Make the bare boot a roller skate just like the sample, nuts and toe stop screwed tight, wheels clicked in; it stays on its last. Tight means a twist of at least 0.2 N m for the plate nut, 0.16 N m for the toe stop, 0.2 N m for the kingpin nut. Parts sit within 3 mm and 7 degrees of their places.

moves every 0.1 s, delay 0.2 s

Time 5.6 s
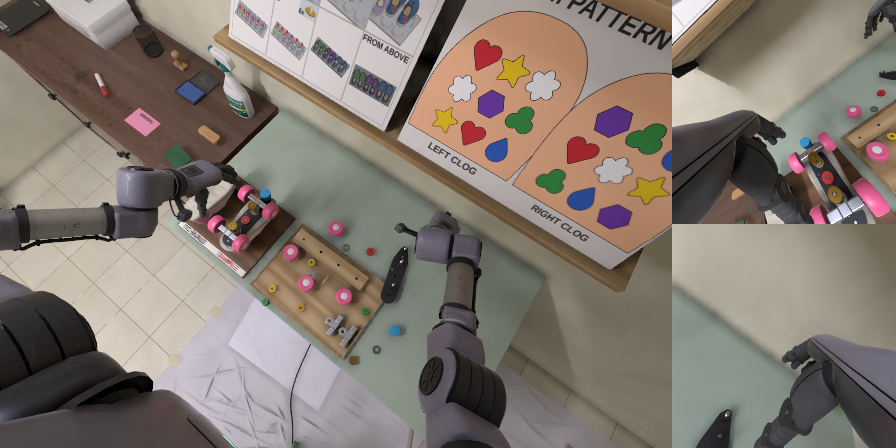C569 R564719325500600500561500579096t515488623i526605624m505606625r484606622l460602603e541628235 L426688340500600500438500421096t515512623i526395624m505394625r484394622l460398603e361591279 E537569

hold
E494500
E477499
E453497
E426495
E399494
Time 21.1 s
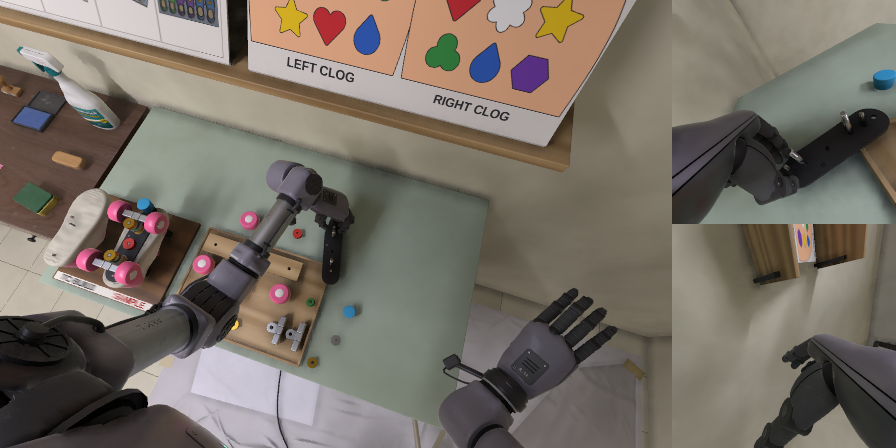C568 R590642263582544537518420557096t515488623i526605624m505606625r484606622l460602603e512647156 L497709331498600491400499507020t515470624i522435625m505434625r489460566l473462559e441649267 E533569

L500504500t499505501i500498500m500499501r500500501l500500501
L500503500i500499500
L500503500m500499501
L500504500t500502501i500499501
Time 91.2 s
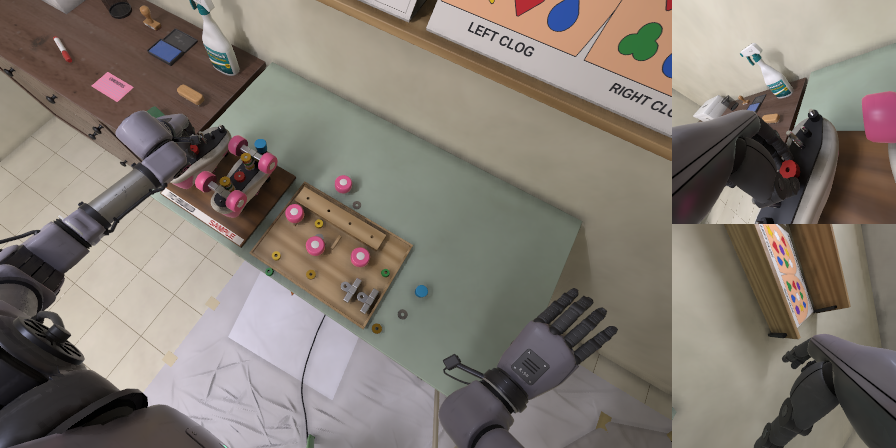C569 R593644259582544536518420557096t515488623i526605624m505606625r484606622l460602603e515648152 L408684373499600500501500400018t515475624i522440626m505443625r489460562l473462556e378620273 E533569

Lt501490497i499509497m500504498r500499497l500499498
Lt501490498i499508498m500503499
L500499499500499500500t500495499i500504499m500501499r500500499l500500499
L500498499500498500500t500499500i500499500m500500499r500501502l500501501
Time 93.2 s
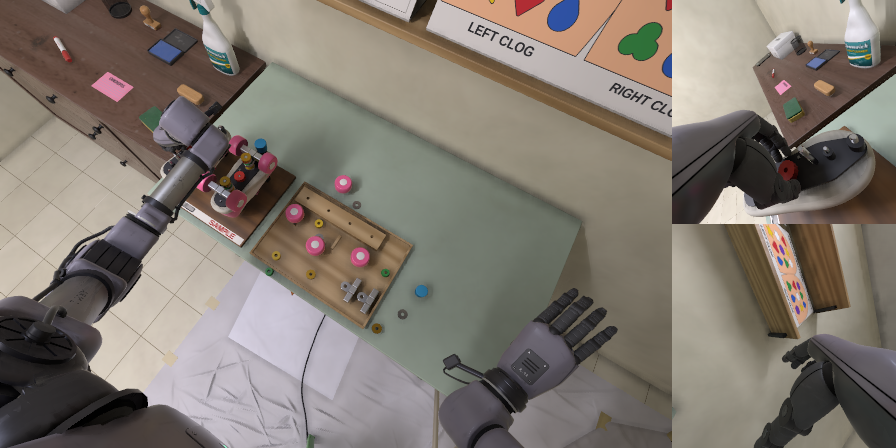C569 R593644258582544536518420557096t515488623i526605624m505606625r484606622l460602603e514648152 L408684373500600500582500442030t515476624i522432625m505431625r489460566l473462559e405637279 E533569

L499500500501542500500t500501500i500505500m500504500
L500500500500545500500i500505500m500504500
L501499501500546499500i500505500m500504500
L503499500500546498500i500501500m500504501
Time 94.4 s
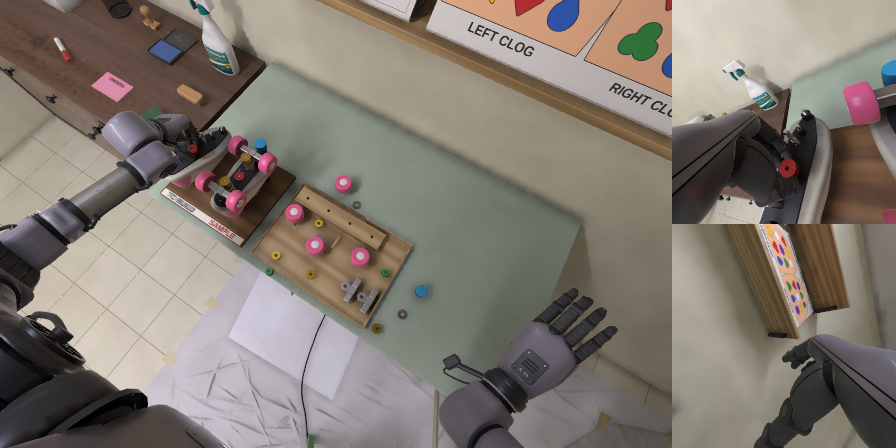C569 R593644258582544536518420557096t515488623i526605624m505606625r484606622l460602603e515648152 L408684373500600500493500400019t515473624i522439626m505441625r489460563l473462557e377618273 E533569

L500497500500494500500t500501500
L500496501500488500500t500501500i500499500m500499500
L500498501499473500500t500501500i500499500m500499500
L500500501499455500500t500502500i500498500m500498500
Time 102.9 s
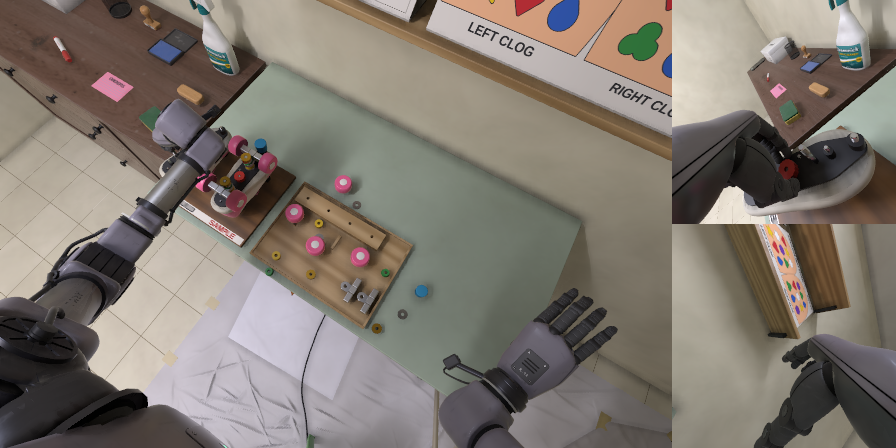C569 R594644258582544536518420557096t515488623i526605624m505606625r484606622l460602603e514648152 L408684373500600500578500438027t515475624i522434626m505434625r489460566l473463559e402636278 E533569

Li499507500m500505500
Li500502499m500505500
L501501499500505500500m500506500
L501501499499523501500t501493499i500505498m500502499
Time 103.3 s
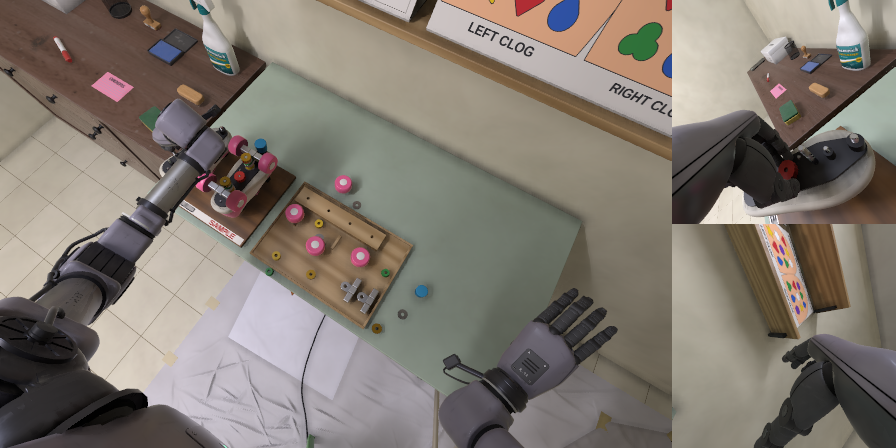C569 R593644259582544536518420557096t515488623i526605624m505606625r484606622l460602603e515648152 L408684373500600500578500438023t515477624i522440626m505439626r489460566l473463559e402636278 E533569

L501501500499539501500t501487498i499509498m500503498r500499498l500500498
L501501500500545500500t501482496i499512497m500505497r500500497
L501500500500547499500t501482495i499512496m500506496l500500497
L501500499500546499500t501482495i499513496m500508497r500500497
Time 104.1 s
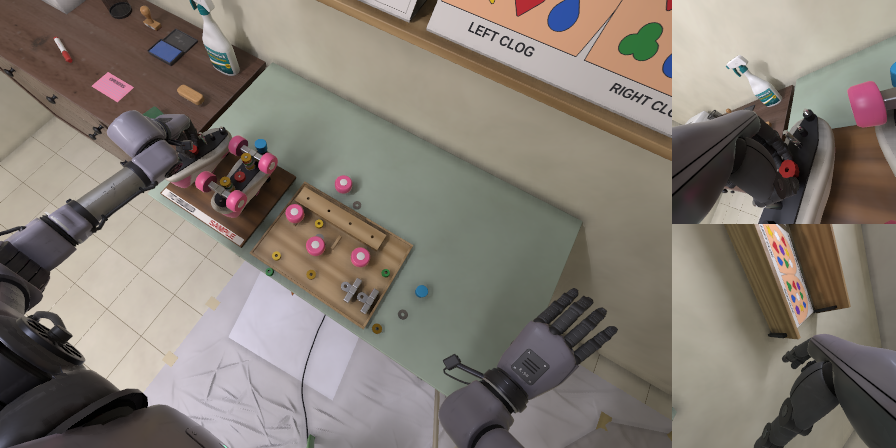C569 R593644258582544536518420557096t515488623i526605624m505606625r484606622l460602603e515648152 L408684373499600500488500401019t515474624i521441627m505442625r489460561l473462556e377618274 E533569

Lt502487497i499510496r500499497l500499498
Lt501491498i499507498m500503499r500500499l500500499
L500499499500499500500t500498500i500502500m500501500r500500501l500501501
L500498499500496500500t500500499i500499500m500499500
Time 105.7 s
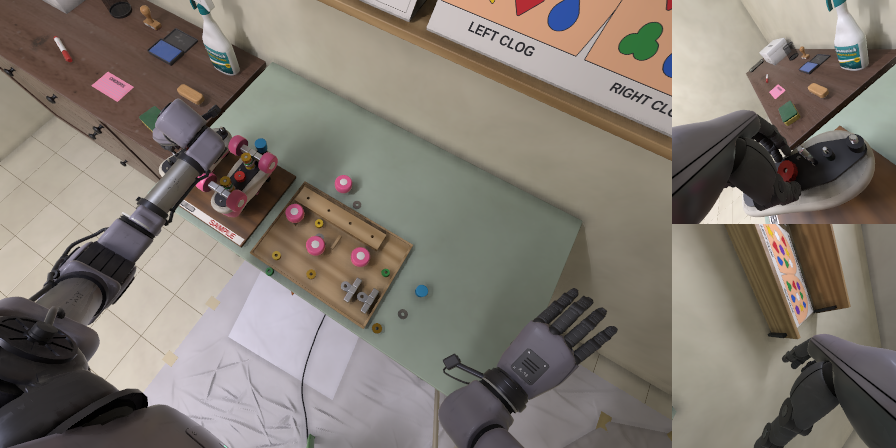C569 R594644258582544536518420557096t515488623i526605624m505606625r484606622l460602603e514648152 L408684373500600500577500436035t515479624i523429625m505430625r489460565l473463559e403636278 E533569

L499500498
hold
hold
L500500500
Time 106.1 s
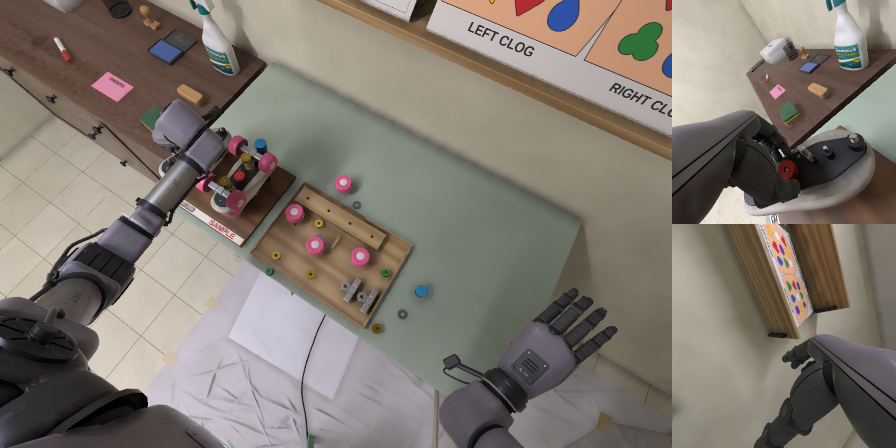C569 R594644258582544536518420557096t515488623i526605624m505606625r484606622l460602603e515648152 L408684373500600500577500436033t515477624i523429625m505430625r489460566l473463559e402636278 E533569

Lt500496500i500503500m500504500
Lt500495500i500504500m500505500
Lt500495500m500505500
Lt500501500i500504500m500505500
Lt500501500i500504500m500505500
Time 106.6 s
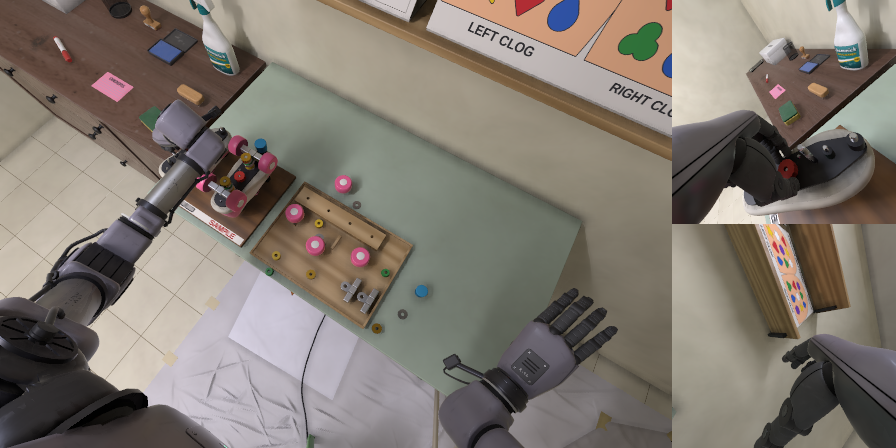C569 R594644258582544536518420557096t515488623i526605624m505606625r484606622l460602603e515648152 L408684373500600500577500436026t515474625i522433625m505434625r489460566l473463559e402636278 E533569

Li500504500m500505500
Li500504500m500505500
Li500504501m500500499
L500500500500513500500i500504500m500499499
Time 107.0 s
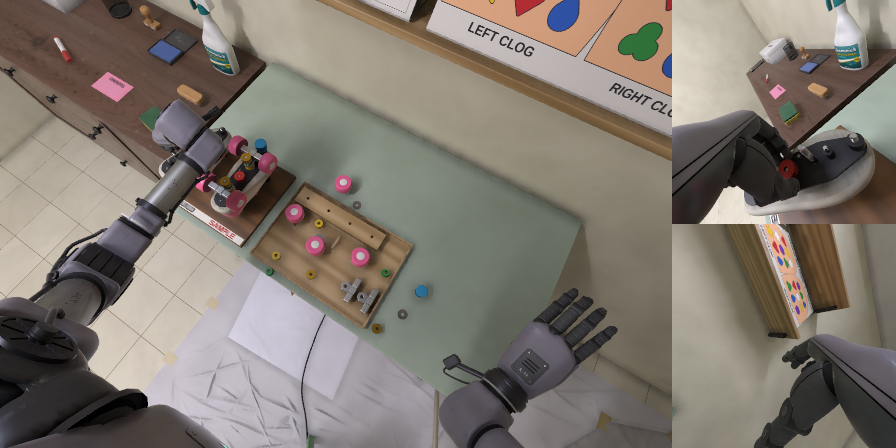C569 R593644258582544536518420557096t515488623i526605624m505606625r484606622l460602603e515648152 L408684373500600500577500436023t515476625i522437625m505439626r489460566l473463559e402636278 E533569

L501501500499532500500i500505500
L500500500499542500500t500495499i500503499m500502500
L501500500500545499500t501489498i500506498m500505499r500500499l500500499
L501500499500545499500t501482496i499509497m500508498r500500497l500500497
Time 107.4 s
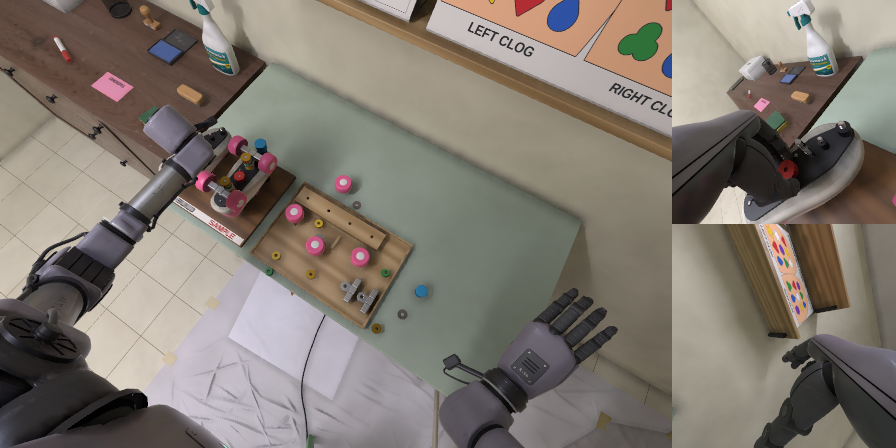C569 R593644258582544536518420557096t515488623i526605624m505606625r484606622l460602603e515648152 L408684373499600499546500411022t515476625i522439626m505438625r489460566l473463559e391631274 E533569

L504500499500545498500t501481495i499511496m500507497
L502499500501532499500t502482495i499513496m500507497r500500497
L501499500501513499500t503482495r500500497l500500498
L501500500t503483495l500500498
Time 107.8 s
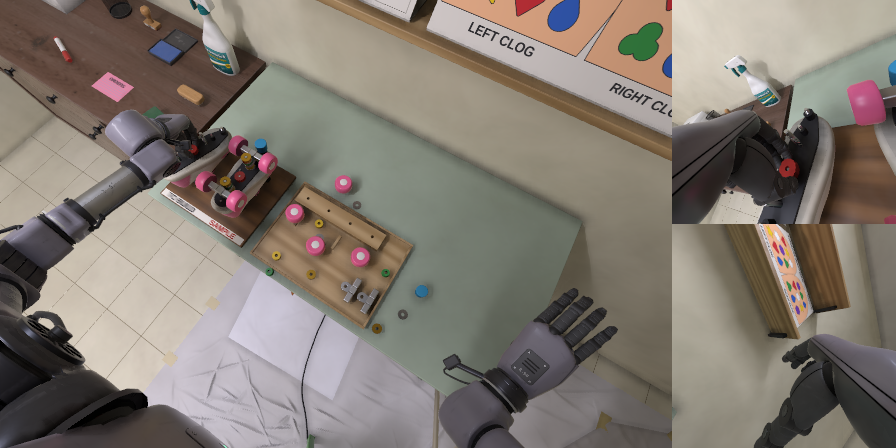C569 R593644259582544536518420557096t515488623i526605624m505606625r484606622l460602603e515648152 L408684373499600500487500401018t514473624i522438626m505441624r489460563l473463556e377618274 E533569

Li499512496m500506498r500500497l500500498
Lt502487497i499510497m500504499l500500498
L500499500t501494499i500504499m500502499r500500499l500500499
L500498500499498500500t499500500i500499500m500500499r500500502l500500501
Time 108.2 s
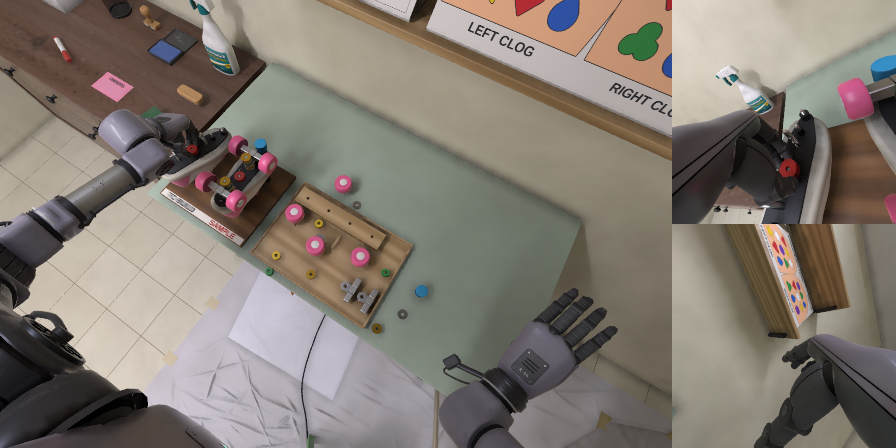C569 R593644258582544536518420557096t515488623i526605624m505606625r484606622l460602603e515648152 L408684373499600500485500401018t514473624i522439626m505442625r489460559l473463554e376617274 E533569

L500498500499494500500t500501500m500499500r500500502
L500497500500488500500i500499500
L500498501500472500500m500499500
L500501501500454500500t500501500i500498500m500498500
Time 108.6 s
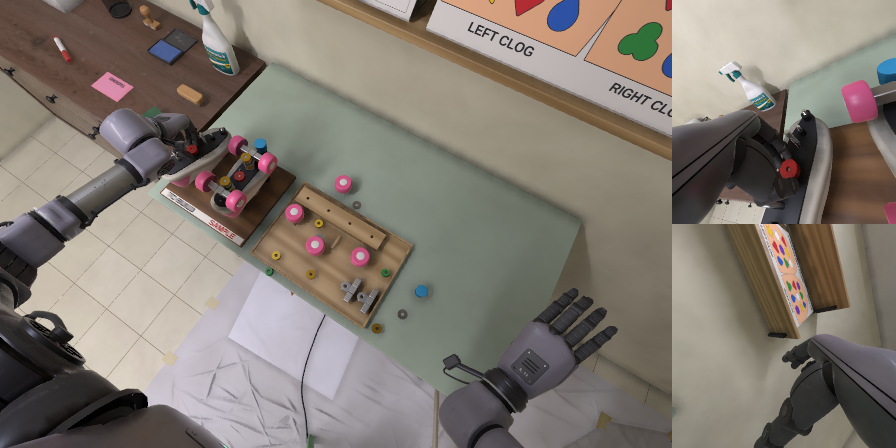C569 R593644258582544536518420557096t515488623i526605624m505606625r484606622l460602603e514648152 L408683373500600499495499400022t514475625i522437626m505440625r489460561l473463555e377618274 E533569

L500503501500443501500t501505500i501494500m500493500r500500501l500500501
L500504501500443501500t502505499i501492499m500491500r500500503l500500503
L501502500500459501500m500492500r500500504l500500504
L501501499500482502500t501500500
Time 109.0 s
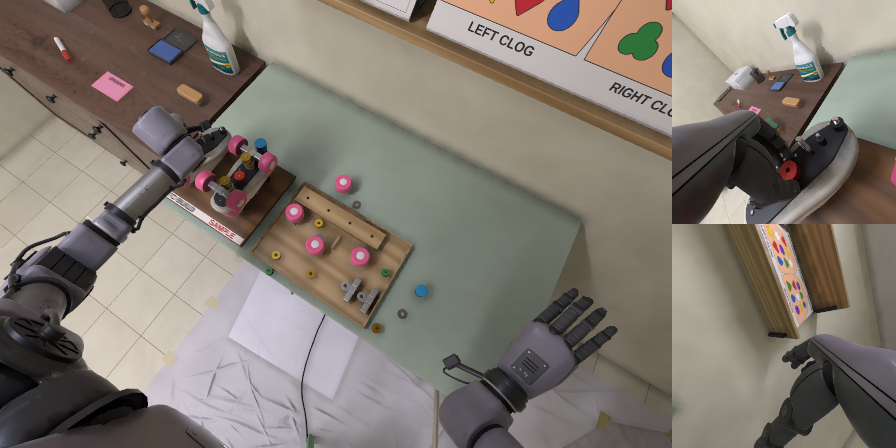C569 R594644258582544536518420557096t515488623i526605624m505606625r484606622l460602603e514648152 L407684373501600500566499425031t514479625i522432626m505434625r489460562l473463556e397634276 E533569

Lt500497500i500499500r500500502
Lt500496500l500500501
Lt500498500r500500501
Lt500496500i500504500m500503500
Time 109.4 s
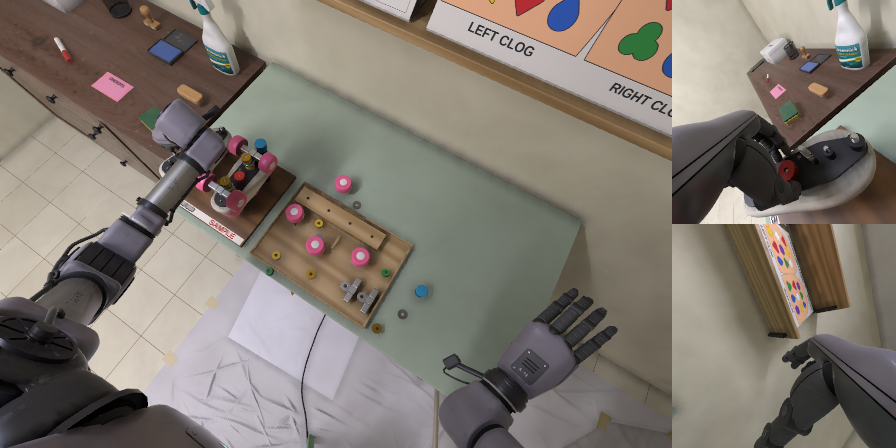C569 R593644258582544536518420557096t515488623i526605624m505606625r484606622l460602603e514648152 L408684373499600500577500437034t515478624i523429625m505430625r489460565l473463559e403636278 E533569

Lt500496500i500505500m500504500
Lt500496500i500505500
Lt500501500i500505500m500504500
Li500505500m500504500
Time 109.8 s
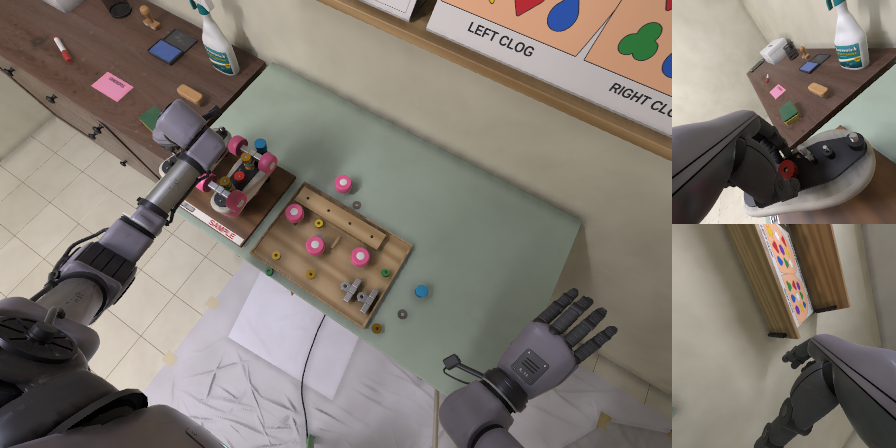C569 R594644258582544536518420557096t515488623i526605624m505606625r484606622l460602603e514648152 L408684373499600500577500437027t515476624i522433625m505433625r489460566l473463559e403636278 E533569

Li500505500m500504500
Li500505500m500504500
Li500505500m500504500
Li500501500m500504500
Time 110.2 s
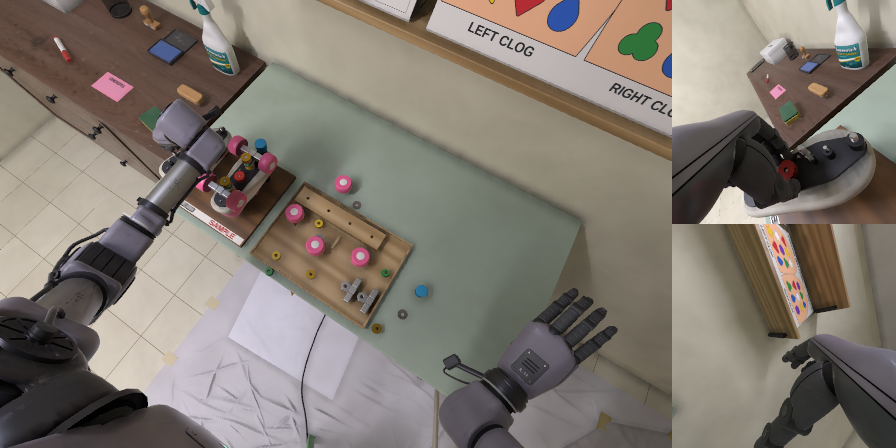C569 R594644258582544536518420557096t515488623i526605624m505606625r484606622l460602603e514648152 L408684373499600500577500436024t515477624i522439626m505438625r489460566l473463559e403636278 E533569

L500500499500501500500m500504500
L501500499500514499500t500495500i500504499m500501500
L501500500500532499500t501489498i499507498m500503498r500500498l500499498
L500500500500542499500t501489498r500500497l500500497
L501500500500546499500t500488497i499508497m500504497
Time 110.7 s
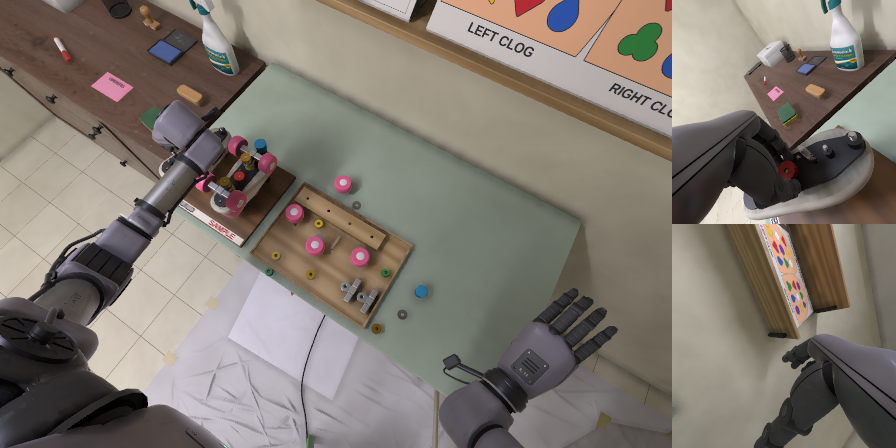C569 R594644259582544536518420557096t515488623i526605624m505606625r484606622l460602603e515648152 L408684373500600500567500426021t515476624i522440626m505440625r489460566l473463559e395634275 E533569

L501500499500545499500t500487497i499509497m500505498r500500497l500500498
L501499499500545499500t500486497i499510497r500500497l500500498
L500499500501531499500t501484496i499511497m500506498l500500498
L500499500501513499500i499511496r500500497l500500498
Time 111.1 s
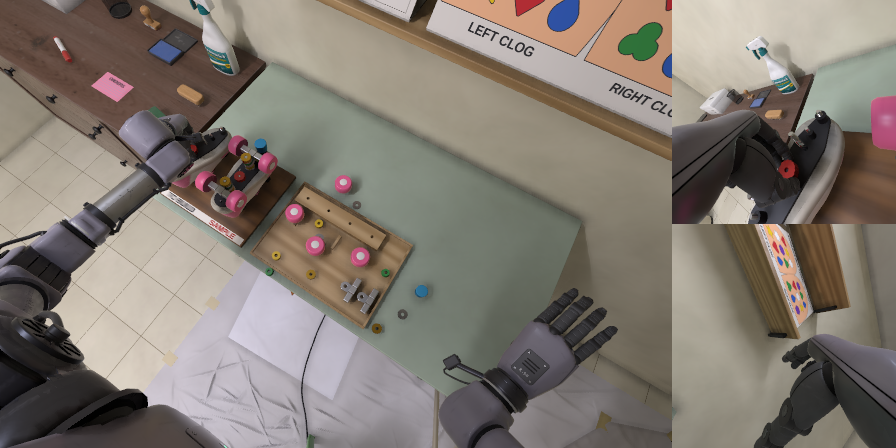C569 R594644259582544536518420557096t515488623i526605624m505606625r484606622l460602603e515648152 L408684373499600499505499400019t515475624i522440626m505441624r489460562l473462556e378620273 E533569

Lt501485496l500499498
Lt501489497i499508497m500504498r500499497l500499498
Ll500499498
Lr500499498
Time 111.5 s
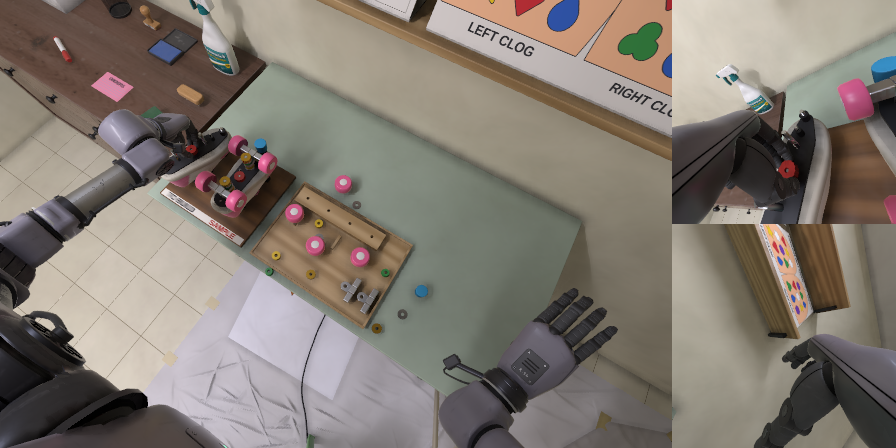C569 R593644258582544536518420557096t515488623i526605624m505606625r484606622l460602603e515648152 L408684373500600500485500401019t515475624i522440626m505441625r488459558l473462553e376617274 E533569

Lm500503499r500499499l500499499
L499499501
hold
hold
L500498500t501490498r500499499l500499499
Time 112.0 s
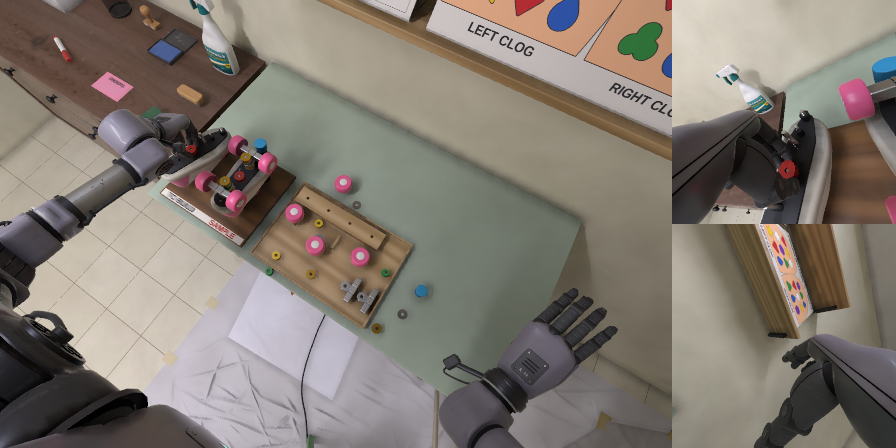C569 R594644258582544536518420557096t515488623i526605624m505606625r484606622l460602603e514648152 L408684373500600500486500401020t515475624i522440626m505441625r488458556l472461552e376617274 E533569

L500497500500497500500t500495499i500503499m500501499
L500496500500492500500t500501500i500499500m500500499r500501500l500501500
L500496500500484500500m500499500r500501501l500501501
L499499501499467501500t500501500
L499501501499451500500i500499500m500499500
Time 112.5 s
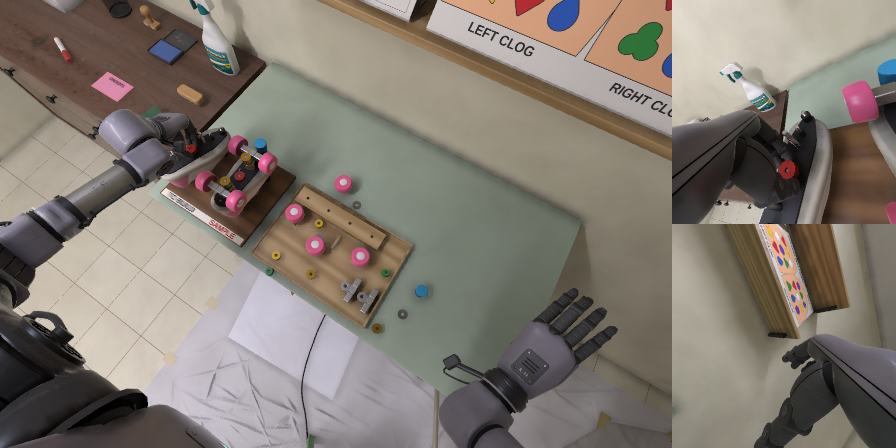C569 R593644258582544536518420557096t515488623i526605624m505606625r484606622l460602603e515648152 L408683373500600500495500400022t515477624i522439626m505440624r488458556l472461551e377618273 E533569

L501503501500443500500t501501500i500498500m500498500
L500504501500445501500t501504500i501493500m500493500r500500501l500500501
L501503500500465501500i501491500m500491501r500501505l500501504
Lr500501505l500502505
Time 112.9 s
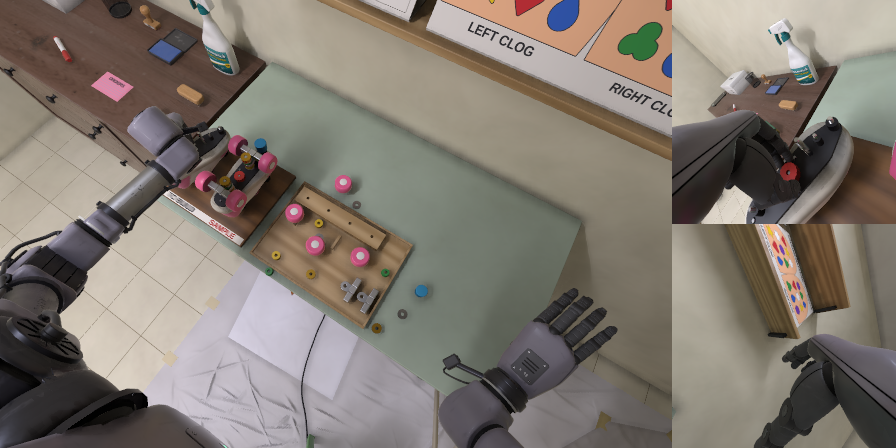C569 R593644258582544536518420557096t515488623i526605624m505606625r484606622l460602603e514648152 L407683373501600500562499422025t515479624i522438626m505439625r488458557l472461552e398634277 E533569

L499501498499498501500t499500500r500501506l500501505
Lt500498500r500501505l500500504
Lt500497500m500499500
Lt500497500r500500502
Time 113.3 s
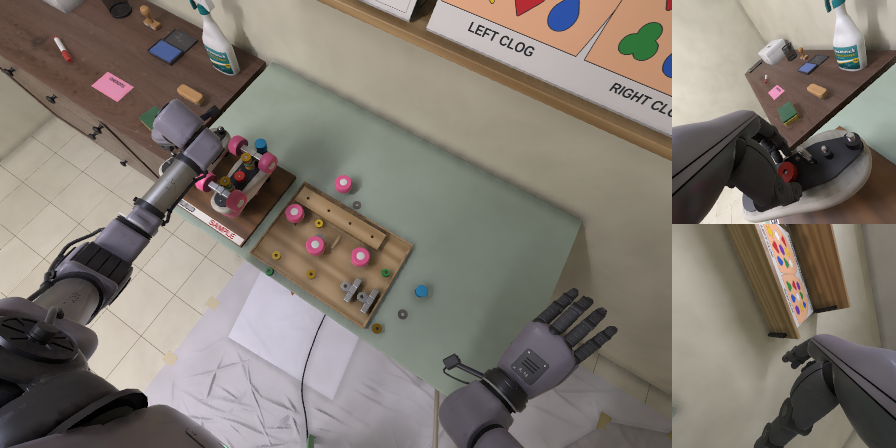C569 R593644258582544536518420557096t515488623i526605624m505606625r484606622l460602603e514648152 L408684373500600500577500436036t515481624i523430626m505430626r489460563l473462557e402636278 E533569

L499500499t500497500
L499500498
hold
hold
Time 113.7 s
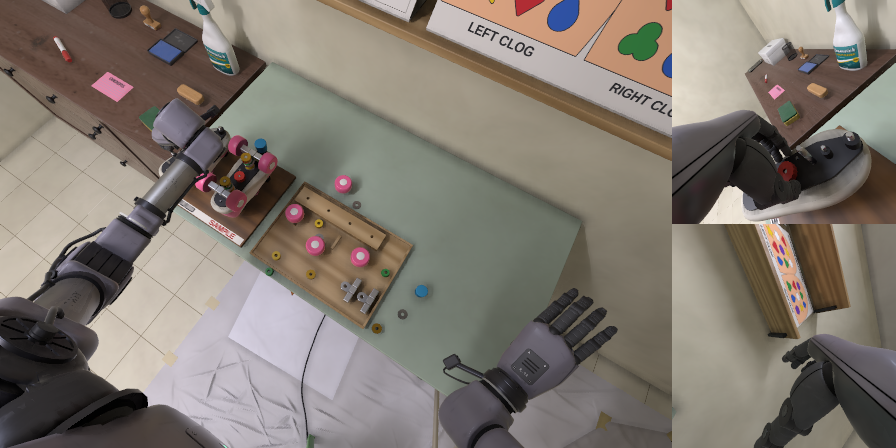C569 R594644258582544536518420557096t515488623i526605624m505606625r484606622l460602603e515648152 L407684373500600500577500436033t515478624i523430626m505430626r489460566l473462559e401636278 E533569

L500500500
hold
Lt500499500i500503500m500502500
Lt500496500i499506500m500506500
Li499506500
Lt500496500i499507500m500506500
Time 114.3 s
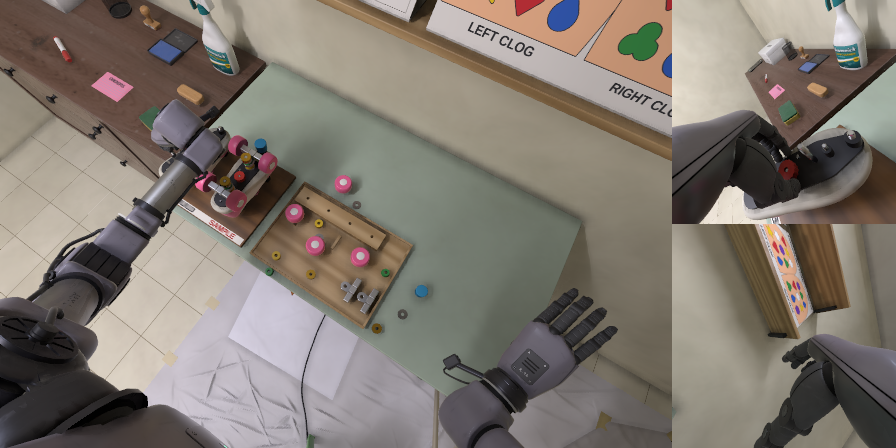C569 R594644258582544536518420557096t515488623i526605624m505606625r484606622l460602603e515648152 L407684372500600500577500436031t515476624i522431626m505431626r489460566l473462559e401636277 E533569

Lt500501500i499507500m500506500
Li499507500m500506500
Li500502500m500506500
Lt500493499i500504499m500502499
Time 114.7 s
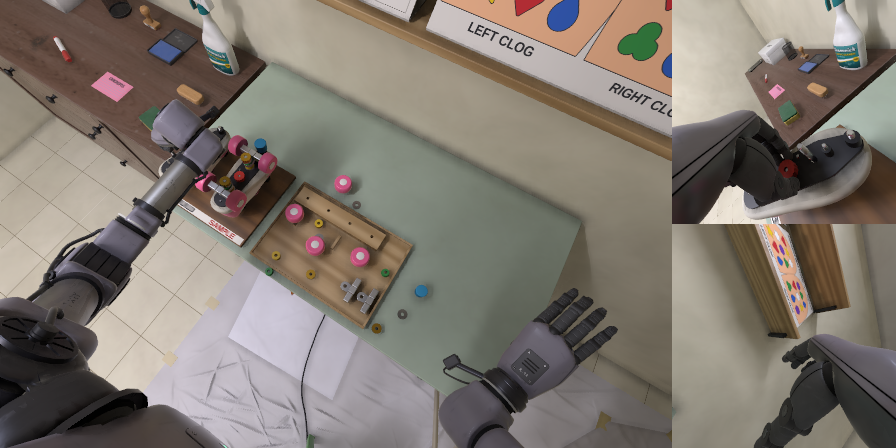C569 R593644258582544536518420557096t515488623i526605624m505606625r484606622l460602603e514648152 L407684372500600500577500436022t515476625i522439626m505438626r489460566l473462559e401636278 E533569

Lt501485497i500506497m500503497r500500498l500500498
Lt501481496i499508497m500505497r500500497
L500500500500503500500t501484496m500506497l500500498
L500500500500518501500t501484496i499510497m500508497r500500497l500500498
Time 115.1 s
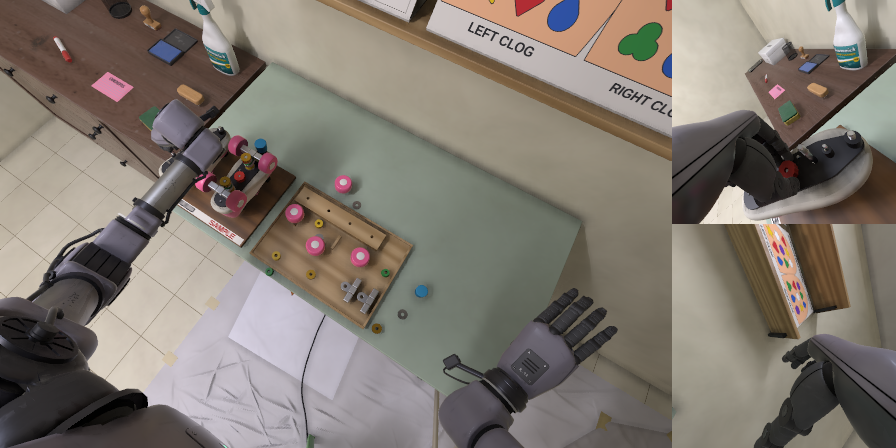C569 R594644258582544536518420557096t515488623i526605624m505606625r484606622l460602603e514648152 L407684372500600500577499436019t515474624i522440626m505439625r489460564l473462558e401636278 E533569

L500500500500534501500t501487497i499509498m500507498r500500497l500500498
L500500500500541500500i499509497m500507497l500500498
L500500500500543499500t501484496i499509497m500507497r500500497l500500498
L500500499500543499500t501482495i499510497m500508497l500499498
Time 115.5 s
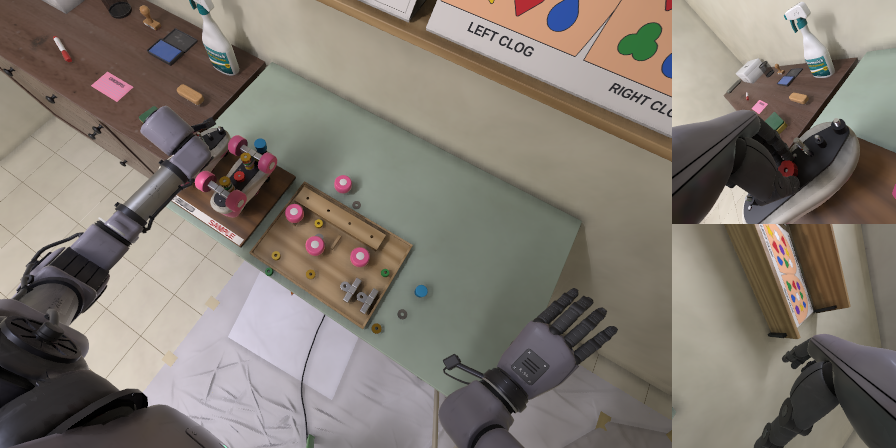C569 R594644258582544536518420557096t515488623i526605624m505606625r484606622l460602603e515648152 L408684373499600500544500410019t516474625i522441626m505440626r489460560l473462555e389630273 E533569

L500499499500540499500t501481495i499510497m500508497r500499497l500499498
L499499500501525499500l500499498
L499500500501509499500i499510496m500508496l500499498
Lr500499499l500499498
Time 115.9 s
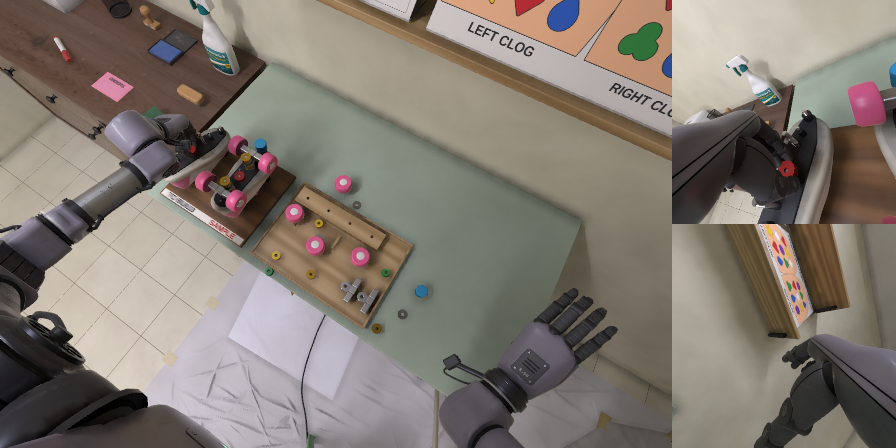C569 R593644258582544536518420557096t515488623i526605624m505606625r484606622l460602603e515648152 L408684372499600500492500400018t515474625i521441626m505440626r488459557l473461553e376618273 E533569

L500500501500500500500t501484496i499508497m500507497
Lr500499499
Lr500499499
L500499500t501487497i499507498m500505498
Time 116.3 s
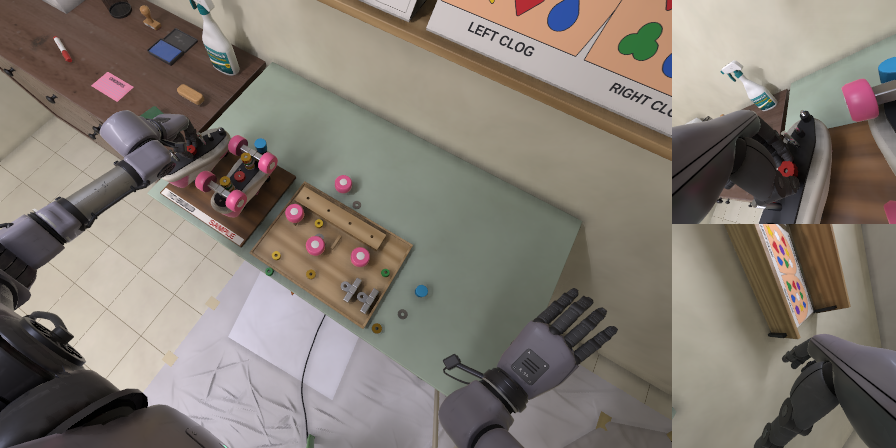C569 R594644258582544536518420557096t515488623i526605624m505606625r484606622l460602603e515648152 L408684373500600500491500400019t515474625i521441626m505440625r488458556l472460551e376617273 E533569

L500499500500499500500t500495499i500502499m500502499
L499498500500497500500t500501500i500500499m500500499r500501501
L499497500500492500500i500499500m500499500
L499497500500484500500t500501500
L500499501500468500500i500499500m500499500
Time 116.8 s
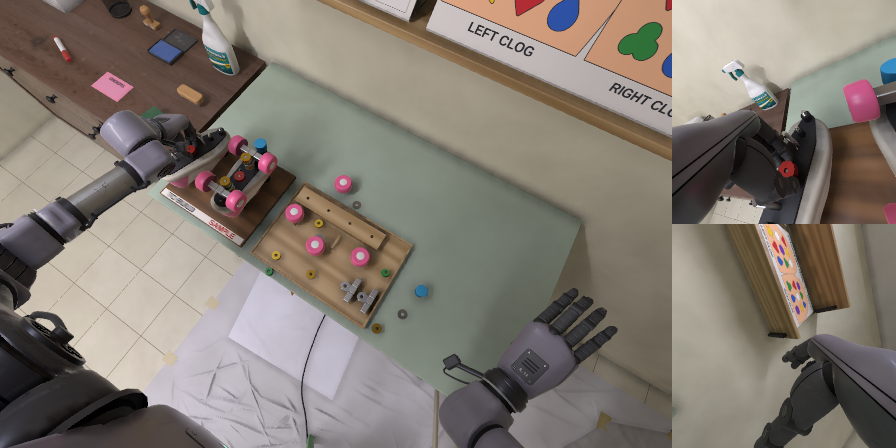C569 R594644258582544536518420557096t515488623i526605624m505606625r484606622l460602603e514648152 L407683372500600500494500400021t515475625i522440626m505439626r488458556l472460551e376618273 E533569

L500502501500453500500t500503500i500497500m500497500
L500504500500446500500t500506499i501492499m500492499r500501503l500501502
L500503500500448501500i501491500m500492500r500501505l501502505
L501502500499468501500t500502500r500502506l501502506
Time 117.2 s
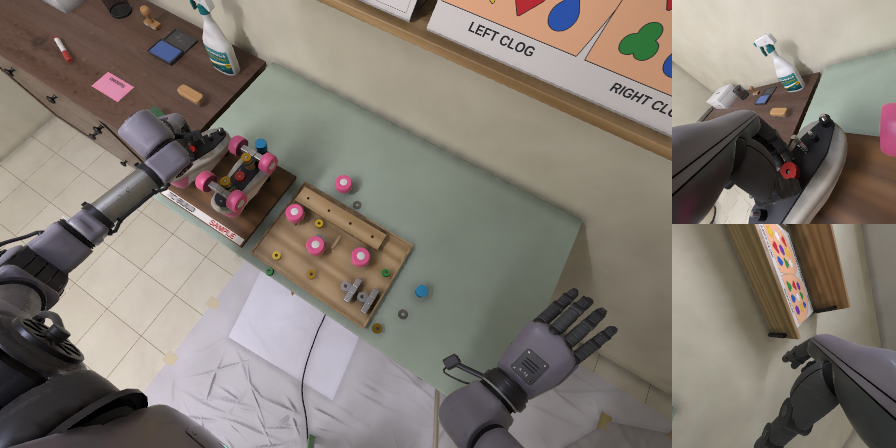C569 R594644258582544536518420557096t515488623i526605624m505606625r484606622l460602603e514648152 L407683373501600500548500412026t515477625i522437626m505436626r488458557l472460551e392632274 E533569

L502501500499488501500t500498500m500498500r500501506l500501505
Lt500496500l500500504
Lt500496500r500500503
hold
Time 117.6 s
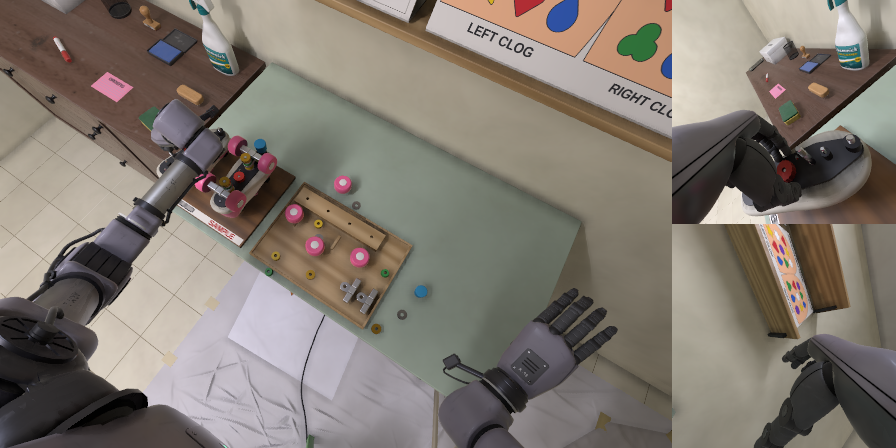C569 R593644258582544536518420557096t515488623i526605624m505606625r484606622l460602603e514648152 L407684373500600500578500437036t515480624i523429626m505430625r489460564l473462557e402636278 E533569

L499500499
L498500498
L498500499
hold
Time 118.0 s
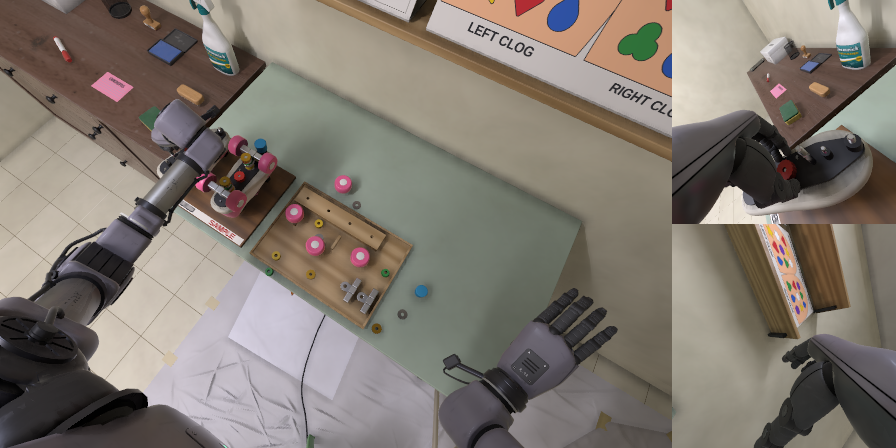C569 R594644258582544536518420557096t515488623i526605624m505606625r484606622l460602603e514648152 L407684372500600500578500437032t515477624i523429626m505430625r489460566l473462559e401636277 E533569

hold
hold
Lt500497500i500505500m500503500
L500500500t500495500i499506500m500505500
Li499507500
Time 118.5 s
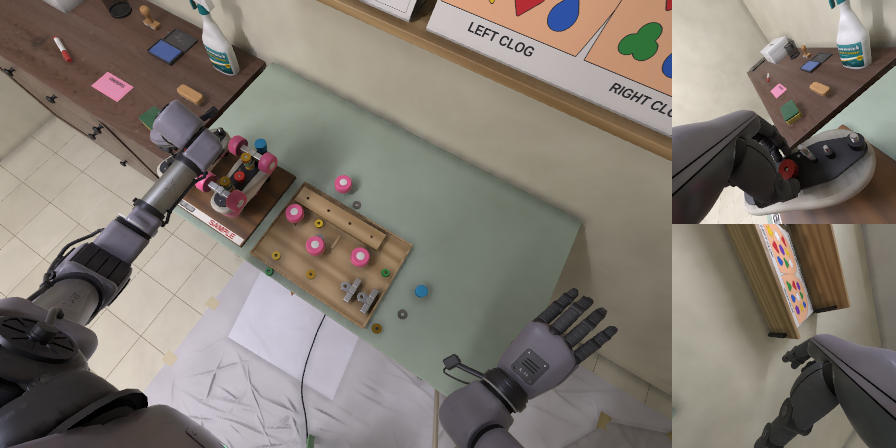C569 R594644258582544536518420557096t515488623i526605624m505606625r484606622l460602603e515648152 L407684372500600500578500437031t515476624i523430626m505430625r489460566l473462559e401636278 E533569

Lt500501500i499507500m500505500
Lt500501500i499507500m500505500
Li499507499m500505500
Li500501499m500505500
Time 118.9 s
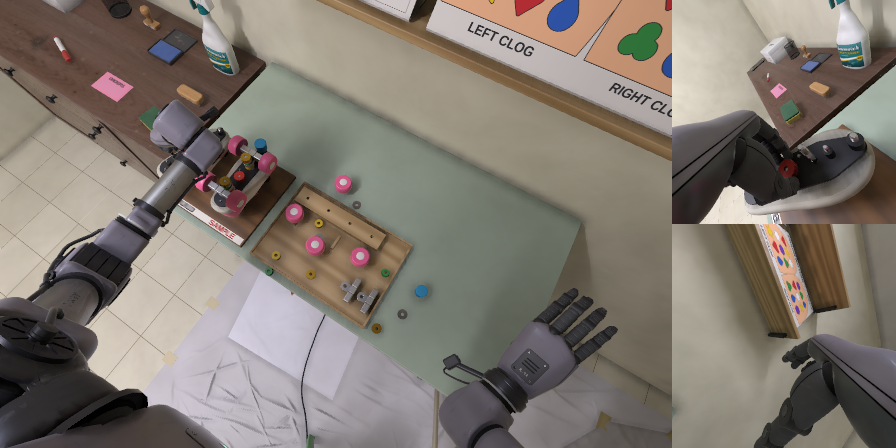C569 R593644258582544536518420557096t515488623i526605624m505606625r484606622l460602603e514648152 L407684372500600500578500437023t515475625i522438626m505437625r489460566l473462559e401636277 E533569

Lm500505500
L501500499500510500500t501492499i500506499m500502499
L501500500500528500500t501487497i499509498m500504497r500500497l500500497
L500501499500541500500t501486497i499509498m500505497
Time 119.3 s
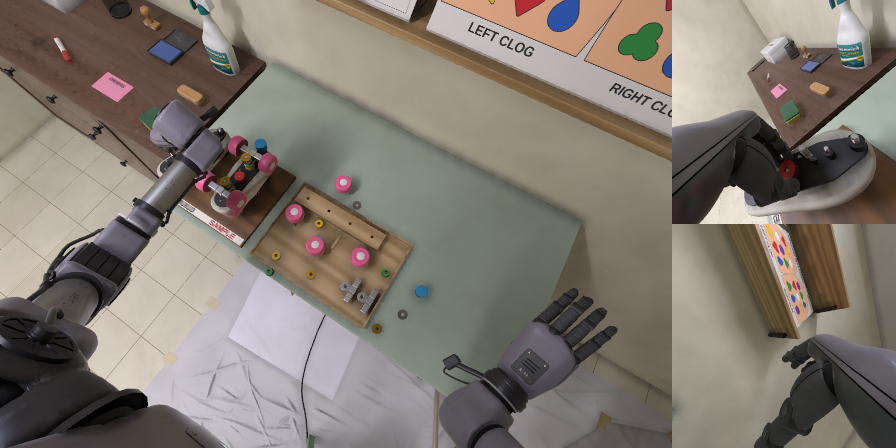C569 R594644259582544536518420557096t515488623i526605624m505606625r484606622l460602603e515648152 L407684372500600500573500432021t515475625i522439626m505439626r489460566l473462559e399635277 E533569

L500500499500546500500t500485496i499509497r500500497
L500500499500546499500t500484495i499510496m500506497r500500497l500500498
L500500499500545499500t500482495i499511496m500507497r500500497l500500498
L500500500501536499500r500500497l500500498
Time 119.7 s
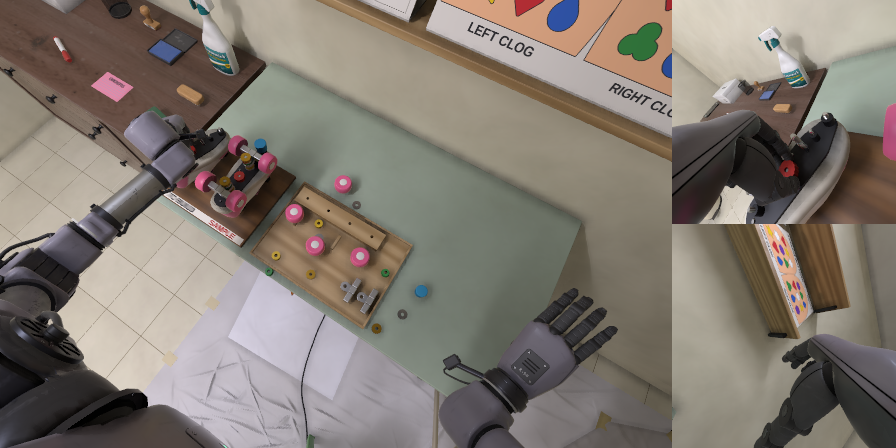C569 R593644258582544536518420557096t515488623i526605624m505606625r484606622l460602603e515648152 L407684372499600500518500402018t515473624i522441626m505440625r489460562l473462556e381623272 E533569

L499499500501517499500r500499497l500499498
L499499500l500499498
hold
Lt501488497i499508498m500504498r500499498l500499498
